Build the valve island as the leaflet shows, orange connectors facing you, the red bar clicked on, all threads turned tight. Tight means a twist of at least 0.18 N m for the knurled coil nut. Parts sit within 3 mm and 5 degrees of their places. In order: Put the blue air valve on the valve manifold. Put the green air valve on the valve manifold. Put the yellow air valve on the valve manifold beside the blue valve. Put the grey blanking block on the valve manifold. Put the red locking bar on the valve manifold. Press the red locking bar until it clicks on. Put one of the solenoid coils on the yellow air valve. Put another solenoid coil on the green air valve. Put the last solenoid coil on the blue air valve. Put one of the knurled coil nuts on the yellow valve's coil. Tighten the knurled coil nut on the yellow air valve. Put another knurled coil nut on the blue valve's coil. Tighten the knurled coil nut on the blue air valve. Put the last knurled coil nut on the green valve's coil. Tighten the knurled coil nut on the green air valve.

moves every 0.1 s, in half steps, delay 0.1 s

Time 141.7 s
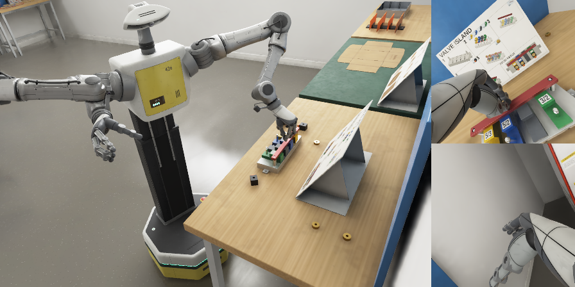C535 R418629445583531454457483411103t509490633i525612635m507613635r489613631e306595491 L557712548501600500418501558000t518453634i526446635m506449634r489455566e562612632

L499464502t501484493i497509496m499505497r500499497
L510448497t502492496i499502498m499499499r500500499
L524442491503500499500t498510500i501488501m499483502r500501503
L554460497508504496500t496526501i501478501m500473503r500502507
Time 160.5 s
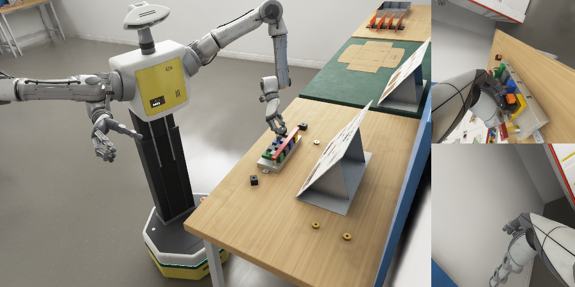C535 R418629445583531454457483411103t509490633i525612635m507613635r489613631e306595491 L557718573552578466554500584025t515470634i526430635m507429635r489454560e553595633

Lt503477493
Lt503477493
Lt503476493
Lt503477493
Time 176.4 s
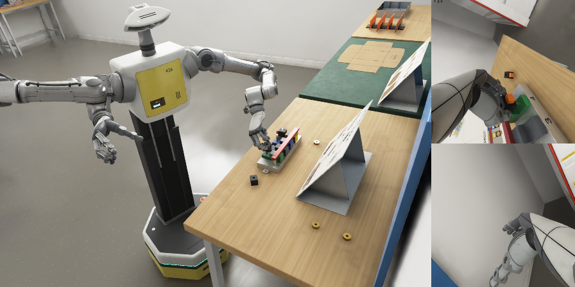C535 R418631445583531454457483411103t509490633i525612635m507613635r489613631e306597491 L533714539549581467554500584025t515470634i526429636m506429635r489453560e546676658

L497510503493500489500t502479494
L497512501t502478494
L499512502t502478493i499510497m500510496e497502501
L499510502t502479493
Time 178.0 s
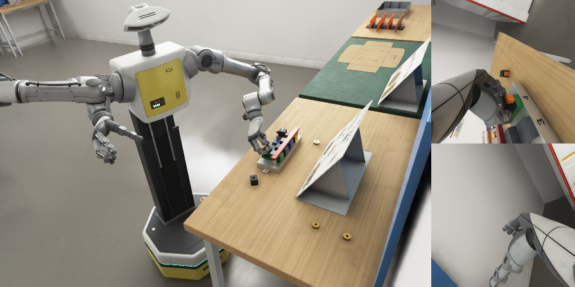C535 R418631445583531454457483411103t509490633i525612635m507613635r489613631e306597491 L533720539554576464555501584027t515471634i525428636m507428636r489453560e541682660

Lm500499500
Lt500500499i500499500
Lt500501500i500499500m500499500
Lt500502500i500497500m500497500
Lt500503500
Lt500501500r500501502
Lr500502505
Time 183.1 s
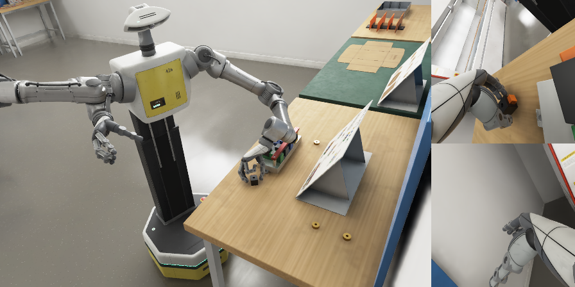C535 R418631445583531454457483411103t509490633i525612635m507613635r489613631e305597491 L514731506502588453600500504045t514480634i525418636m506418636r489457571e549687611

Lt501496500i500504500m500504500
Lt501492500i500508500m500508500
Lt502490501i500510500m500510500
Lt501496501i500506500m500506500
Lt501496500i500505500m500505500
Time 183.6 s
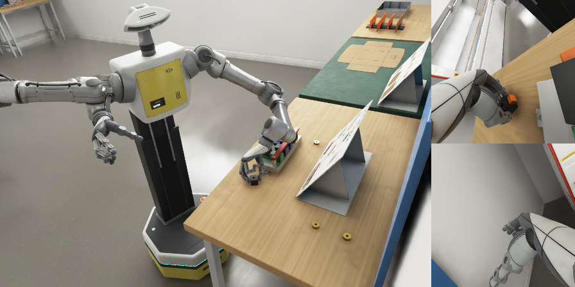C535 R418631445583531454457483411103t509490633i525612635m507613635r489613631e305597491 L514731506502588453600500504029t515472635i525427636m506427636r489457571e549688611

Lt501493498i500504499m500504499
Lt502479494i499510497m500510496r500499498
Lt503468488i498515495m500515493r500500497
Lt503471489m499514494r500500497
Lt503471490i498515495m499514494r500500497
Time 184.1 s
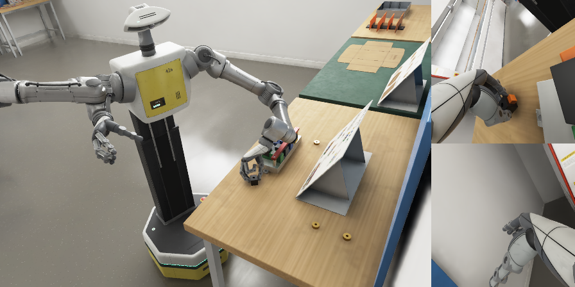C535 R418631445583531454457483411103t509490633i525612635m507613635r489613631e305597491 L514731506502588453600500504025t515470634i526429635m507429635r489456569e549687611

Lt503473491r500500497
Lt502475492i498514496m500513495r500500497
Lt502476493i499512497m500512496r500499497
L499488502t502479494i499511497m500510496r500499497
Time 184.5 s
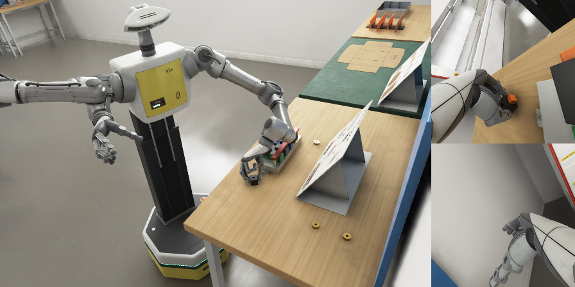C535 R418631445583531454457483411103t509490633i525612635m507613635r489613631e305597491 L514731506502588453600500504024t515470634i525430635m507429635r489456565e549688611

L499472502t502481494i499510497r500499497
L501450504500496500500t501483495i498509497m499509496
L503426510500492500500t501484496i498508498m499508497r500499498
L511412523500484500500t501483495m499508497
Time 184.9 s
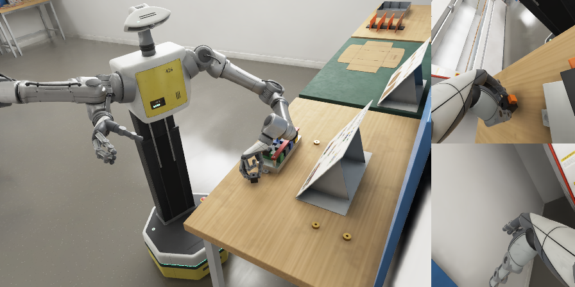C535 R418631445583531454457483411103t509490633i525612635m507613635r489613631e305597491 L514726506502588453600500505025t515470634i526430635m507429635r489455562e551685611

L522412541500476500500t502480494i499510497m499509496r500498499
L532424560499470502500t502479494
L539438571499466502500t502479494m500510496
L545452579500464500500t502478493i499511497
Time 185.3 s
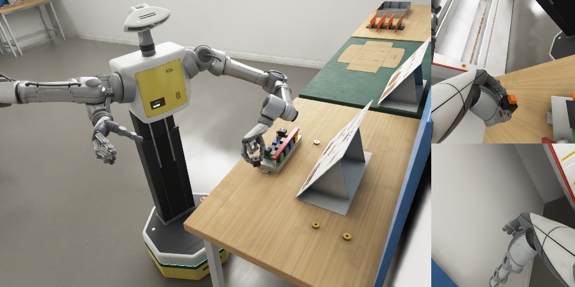C535 R418631444583531454457483411103t509490633i525612635m507613635r489613631e305597491 L519709514510588454598500521025t515470634i526430635m506429635r489453560e556675621

L549462585500464500500t502477493m500511496
L550472587500464500500t502477493
L550480587500464500500t502477493i498511497
L549488585500464500500t502478493
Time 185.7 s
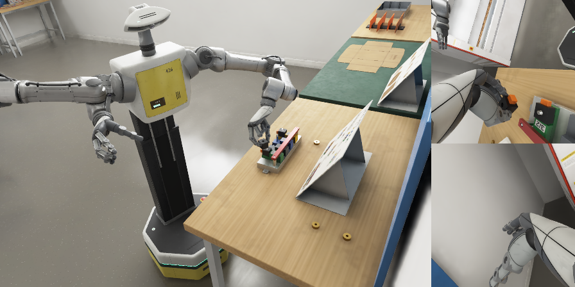C535 R418631445583531454457483411103t509490633i525612635m507613635r489613631e305597491 L529700531521588458589500546025t515470634i526430635m507429635r489453560e557663643

L549494585500466500500t502479494
L548502582500464500500t502479494m499510497
L547510580500464500500t502479494i498510497e463428582
L541518571500464500500t502479494e465438564
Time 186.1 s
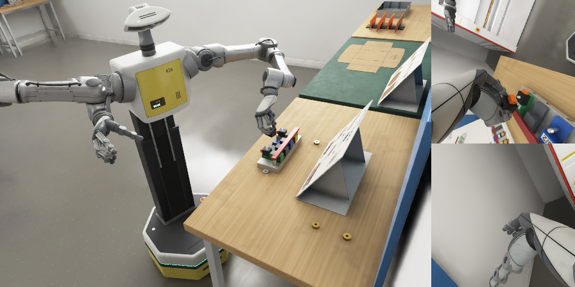C535 R418631445583531454457483411103t509490633i525612635m507613635r489613631e306597491 L542699551532588466572501569025t515470634i526430636m507429636r489453560e549643669

L532526560502466501500t502480494e474446544
L522532541503474499500t502481494i499510497m499509496e485466525
L512536521501484498500t502481494
L504528508501492498500t502481494
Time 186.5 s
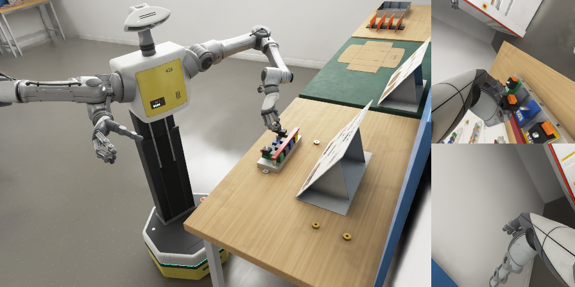C535 R418631445583531454457483411103t509490633i525612635m507613635r489613631e306597491 L548704561538589473557501582025t515470634i525430636m507429636r489453560e546636676

L499514502t502479494m500509496
Lt502477493i499511497m500510496
Lt503476493i499512497m500511496
Lt503476493
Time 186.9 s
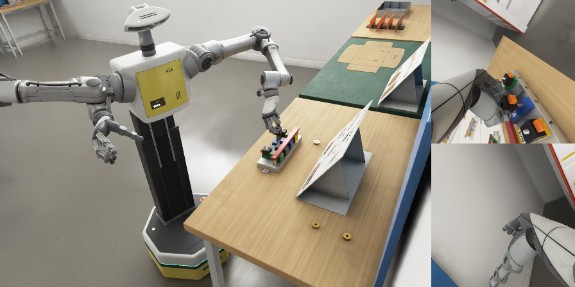C535 R418631445583531454457483411103t509490633i525612635m507613635r489613631e306597491 L549709562539589475554500584025t515470634i526430635m507429635r489453560e545638676

Lt502476493
Lt502478493i498511496m499511496
Lt502480494i498510497m499510496
Lt502482495i498509497m499509497
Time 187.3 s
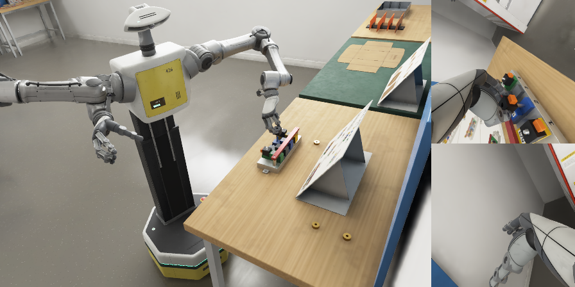C535 R418631445583531454457483411103t509490633i525612635m507613635r489613631e306597491 L549708562539589475554500584025t515470634i526430635m507429635r489453560e545638676

L497496501t502482495
Lt502481495
Lt502481494
L497498501t502481494i499510497
Lt502481494
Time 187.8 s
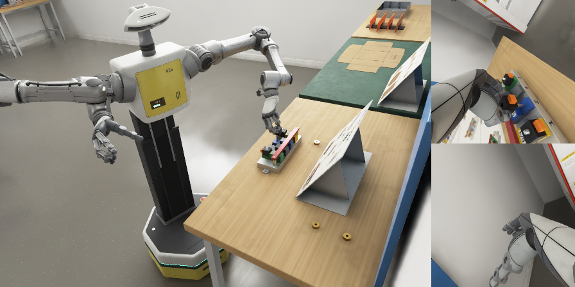C535 R418631445583531454457483411103t509490633i525612635m507613635r489613631e306597491 L548708562539589475554500584025t515470634i526429635m507429636r489453560e546638676

L497500501t502479494i499511497m500510496
L497502501t502478494i498511497m500511496
L498506499502500501500t503477494
L498508499t503478494
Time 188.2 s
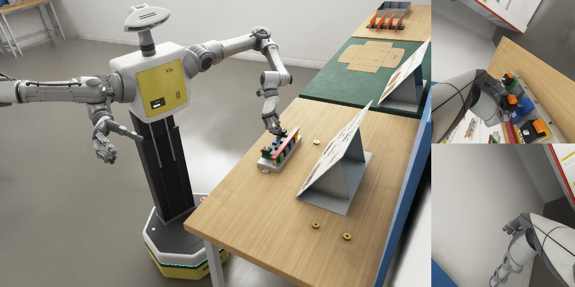C535 R418631445583531454457483411103t509490633i525612635m507613635r489613631e306597491 L548709562539589475554500584025t515470634i526430635m507429635r489453560e546638675

L500508500t502479494
L502508501504498508500t502481494i499510497m499510496
L504506499508500513500t502482495m499509497
L506504496508500513500t502483495i499509497
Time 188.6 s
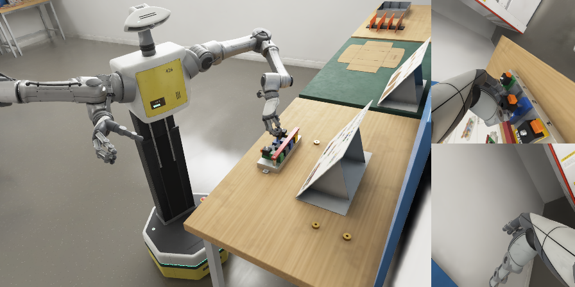C535 R418631445583531454457483411103t509490633i525612635m507613635r489613631e306597491 L549711562537590477554500584025t515470634i526429636m507429636r489453560e546641675

L506506496507500511500t502483496i499509498
L501504498504500508500t502483496m500508497
L497502503t502483495m500509497
L494500504
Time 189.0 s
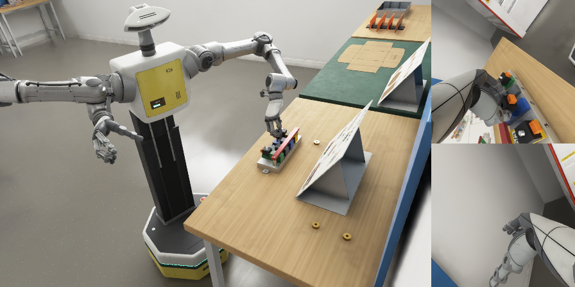C535 R418631445583531454457483411103t509490633i525612635m507613635r489613631e306597491 L549713561529594481554500584025t515470635i526430636m507429636r489453560e547645673

L492500506498500495500t502485496i498508498m499508497
L492502506495500490500t502486496i499507498m499507497
L494506504494500487500i499507498
L495508502491500489500
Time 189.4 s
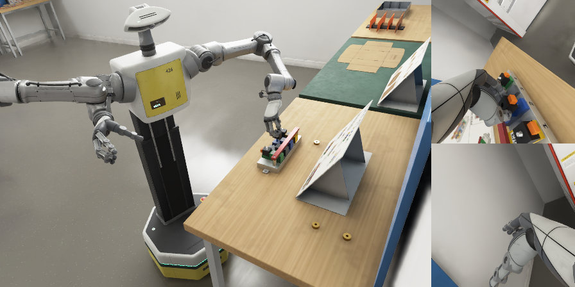C535 R418631445583531454457483411103t509490633i525612635m507613635r489613631e306597491 L549713561532592480554500584025t515471634i526429636m507429636r489453560e547644673

L495510502492500491500t502483495i499509497m500508497
L497510503496500494500t503480495i498510497m500509497
L499510502t503479494m499510496
L499510502t503478494i498510497
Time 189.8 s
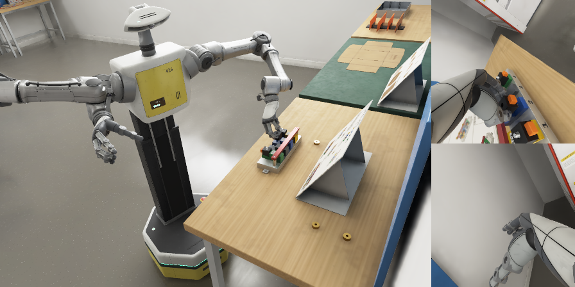C535 R418631445583531454457483411103t509490633i525612635m507613635r489613631e306597491 L548716562538589476554500584025t515470634i526430635m507429635r489453560e545645675

L497510501t503479494
L497510501t503479494
L497508501
L497508501
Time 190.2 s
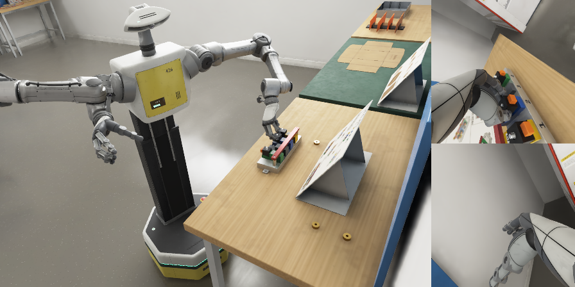C535 R418631445583531454457483411103t509490633i525612635m507613635r489613631e306597491 L548718562538589476554500584025t515470634i525430635m506429635r489453560e545647675

L497508501t503479494
L499506502t503479494
Lt503479494
Lt502479494i499511497
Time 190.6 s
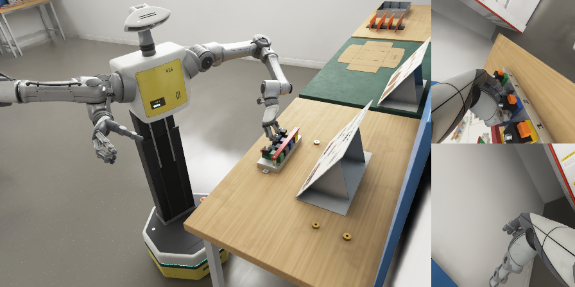C535 R418631445583531454457483411103t509490633i525612635m507613635r489613631e306597491 L548720562538589475554500584025t515470634i525430635m506429635r489453560e545648675

Lt502479494
L499498502t502479494
Lt502479494
Lt502479494
Lt502479494
Lt502481494i499510497m500509497
Lt501491498i500504499m500504499
Lt500501500i500499500m499500500
Lm500499500
hold
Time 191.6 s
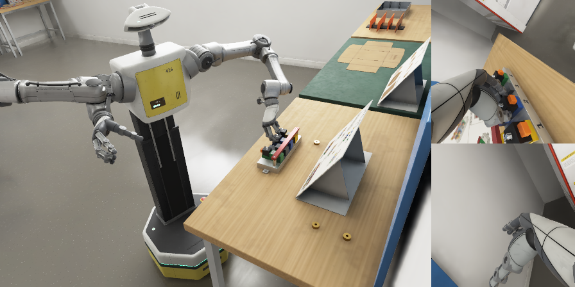C535 R418631445583531454457483411103t509490633i525612635m507613635r489613631e306597491 L548720562538589476554500584028t515472634i526428636m506429636r489453560e545648675

Lt500500499i500499500m500499500
Lt500501500i500498500m500498500
Lt500503500i500496500m500496500
Li500497500m500498500
Lt500501500r500502503
Lr500501505
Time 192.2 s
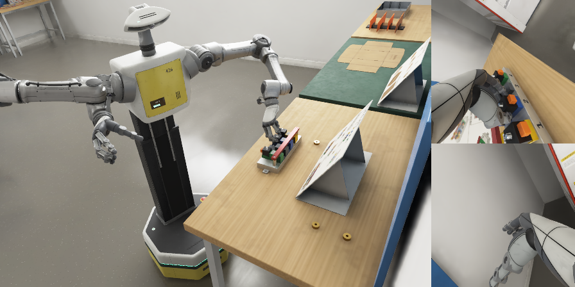C535 R418631445583531454457483411103t509490633i525612635m507613635r489613631e306597491 L548720562538589476554500584034t514475634i526424636m506425636r489453560e545648675

Lr500501506
Lm501500500r500501506
Lr500501505
Lr500502504
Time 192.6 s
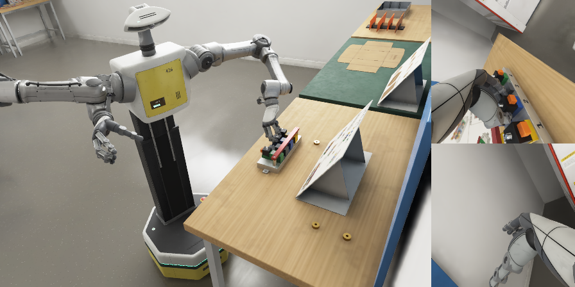C535 R418631445583531454457483411103t509490633i525612635m507613635r489613631e306597491 L548720562538589476554500584034t514475634i526424636m507425636r489455568e545648675

hold
L497486501t500499500
L495466502t500500501m500499500
L499440508501498503500t500503500i500497500m500496500
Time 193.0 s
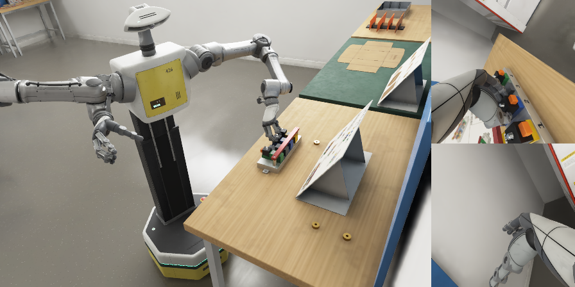C535 R418631445583531454457483411103t509490633i525612635m507613635r489613631e306597491 L548718562538589476554500584034t514474634i526424636m507425636r489457571e545648675

L508420513502494505500
L535424527505488510500
L565446544509482516500e481460525
Re504496499 L589468556509478518500e476502532
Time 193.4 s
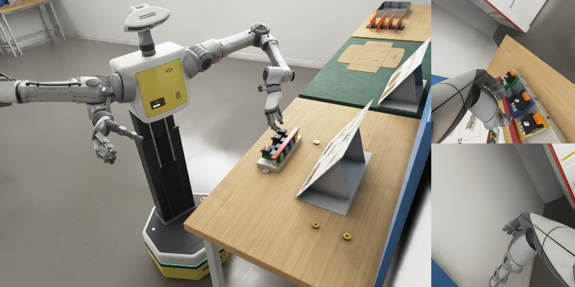C535 R418631445583531454457483411103t509490633i525612635m507613635r489613631e306597491 L553704566535592480549500587040t514477634i526421636m507421636r489457571e545633677

L597482561509478518500e478522526
L599494564509480518500e485522518
L599500564507480517500
L599506562507480515500
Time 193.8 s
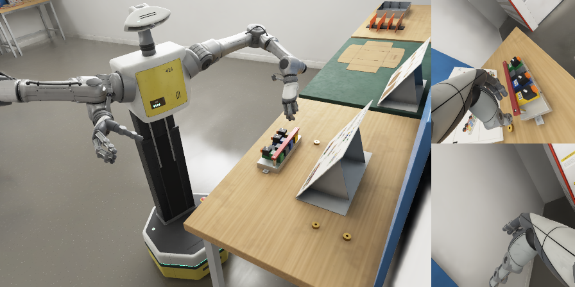C535 R418631445583531454457483411103t509490633i525612635m507613635r489613631e306596491 L572701578524597490536501593040t514477634i526421636m507421636r489457571e540636682

L597512561507480515500
L595522562507480517500
L595532562505480516500
L586544557505480516500
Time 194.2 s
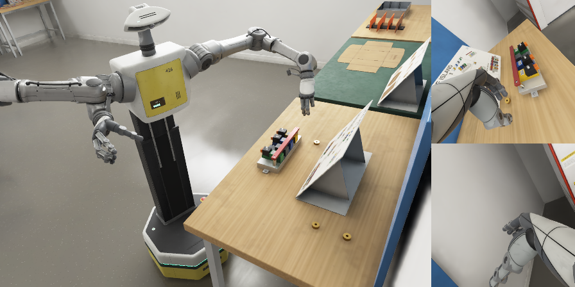C535 R418631445583531454457483411103t509490633i525612635m507613635r489613631e306596491 L592704591512599496523501597040t514477634i526421636m507421636r489457571e541639681

L576556549505480516500
L553560535504484514500
L529554521502488507500e510548478
L510534508501494503500
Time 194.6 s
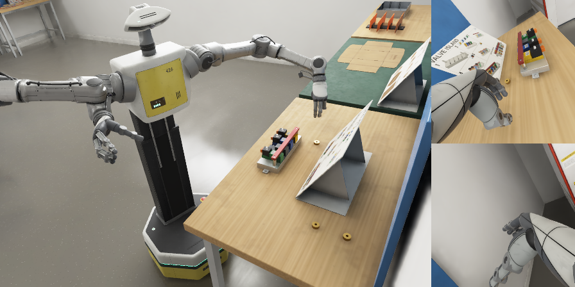C535 R418631445583531454457483411103t509490633i525612635m507613635r489613631e306596491 L605716600500600499511501599040t514477634i526421636m507421636r489457571e545648675

L499512502
L496500501
hold
hold
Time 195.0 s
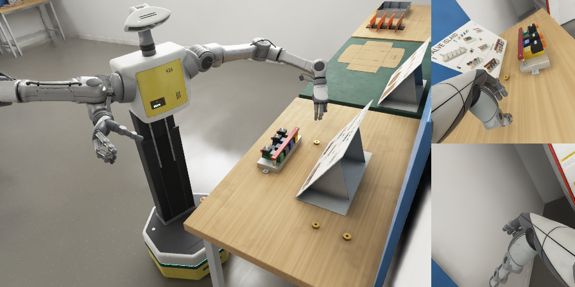C535 R418631445583531454457483411103t509490633i525612635m507613635r489613631e306597491 L606719600500600499509501600040t514477634i526421636m507421636r489457571e545652674

B504496500
B512486500
B522474501
B531464501
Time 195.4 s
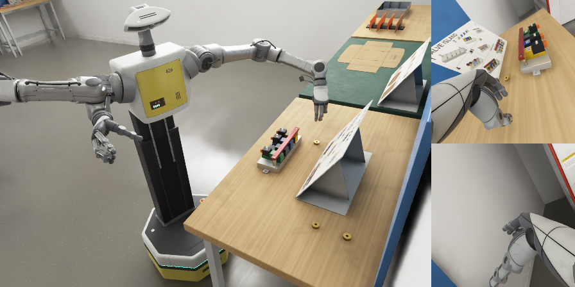C535 R418630442583531454457482411103t509490633i525612635m507613635r489613631e305596488 L605719597500600499509501600040t514477634i526421636m507421636r489457571e544652671

B536458501
B537456501
B534460501
B527469501
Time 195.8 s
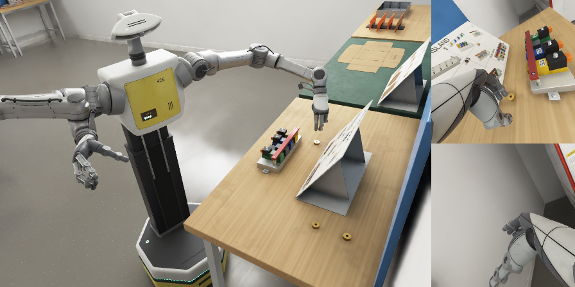C535 R411632417583531454457483411103t509490633i525612635m507613635r489613631e300597468 L599718574500600500509500600040t514477634i526421636m507421636r489457571e538652651

B518480501
hold
hold
hold
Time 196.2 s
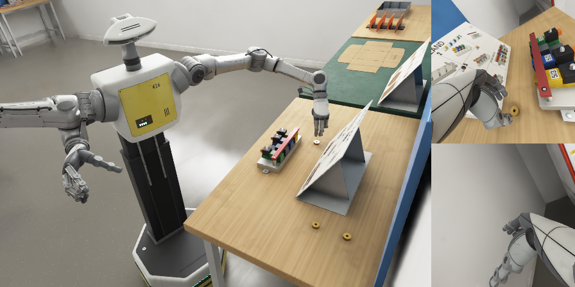C535 R409631409584531454458483411103t509490633i525612635m507613635r489613631e297597456 L597719566500600500509500600040t514477634i526421636m507421636r489457571e535652640

hold
hold
hold
hold
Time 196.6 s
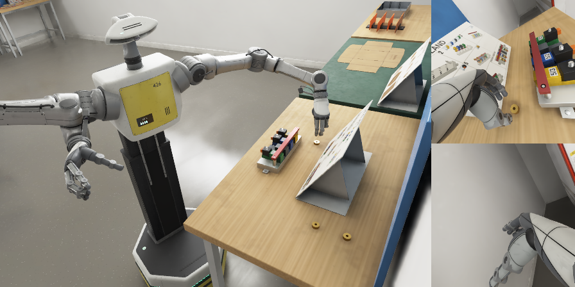C535 R410631410583531454458483411103t509490633i525612635m507613635r489613631e297596456 L597719566500600499509501600040t514477634i526421636m507421636r489457571e535652640

hold
hold
hold
L499496496
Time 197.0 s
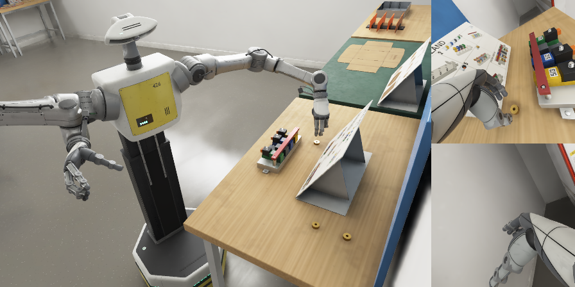C535 R410631410583531454458483411103t509490633i525612635m507613635r489613631e297596456 L597719566500600499509501600040t514477634i526421636m507421636r489457571e535652640

L499496489
L499496491
hold
hold
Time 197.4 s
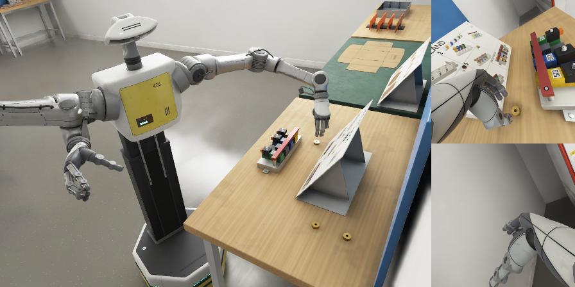C535 R410631410583531454458483411103t509490633i525612635m507613635r489613631e297596456 L597719565500600500509500600040t514477634i526421636m507421636r489457571e536652639

hold
hold
hold
L496496499
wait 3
L496512501502500501500
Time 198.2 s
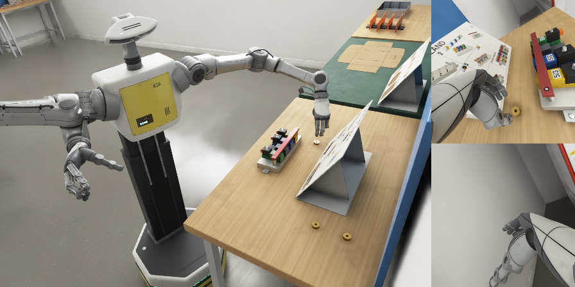C535 R410631410583531454458483411103t509490633i525612635m507613635r489613631e297596456 L597718565500600499509501600040t514477634i526421636m507421636r489457571e536652639

L496528501
L496544501
L497554501501502498500
L497548501
